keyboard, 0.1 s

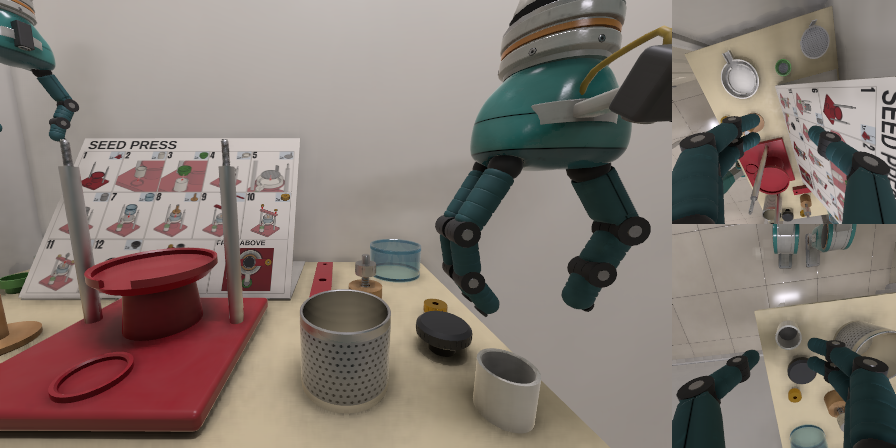R 142 78 181, 1 100 -1, -100 1 8, 53, tips 0 -36 145, 12 34 146, -12 34 146. L -461 -79 400, 0 100 -1, 31 1 95, 53, tips 0 36 146, 12 -34 147, -12 -34 147. Base. Head 4 9. Camera 183, 0 16 99, 100 0 0

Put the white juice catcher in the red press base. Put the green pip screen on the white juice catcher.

R> f4 z2 L> a13 f14 w3 q3 z4
